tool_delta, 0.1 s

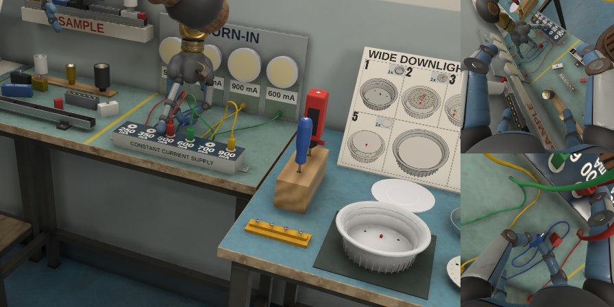R -79 659 1432, -5 99 -11, -90 0 44, 10, tips 0 -15 179, 131 0 169, -1 14 179, -129 0 170. L -394 411 1611, 67 67 -33, -40 -4 -92, 195, tips 0 110 179, 110 0 179, 0 -110 179, -110 0 179. Camera 1476, 3 47 88, 100 -6 0

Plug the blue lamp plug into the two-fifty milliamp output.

R519495464500491505490t500508496i495500503m500488493r507500504 L500500500500500500500
